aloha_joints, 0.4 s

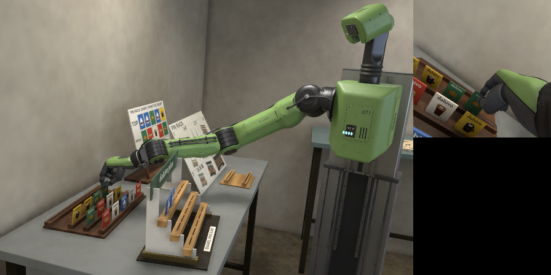R joints 18 54 63 -54 63, 491 -723 70, 14 -35 -93, 35 -86 38, 0, tips 20 50 119, 20 61 126, 5 34 76, -9 33 67. Torso joints 666. Base. Camera 1313 209 552, -82 -53 -23, -55 83 7
[0.312, 0.938, 1.091, -0.947, 1.100, 0.00, 0.020, 0.050, 0.119, 0.020, 0.061, 0.126, 0.005, 0.034, 0.076, -0.009, 0.033, 0.067, 0.666, 0.000, 0.000, 0.000]

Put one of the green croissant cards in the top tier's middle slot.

[0.320, 0.996, 1.262, -1.149, 1.103, 0.00, 0.021, 0.055, 0.117, 0.021, 0.056, 0.125, 0.005, 0.034, 0.077, -0.010, 0.032, 0.068, 0.666, 0.000, 0.000, 0.000]
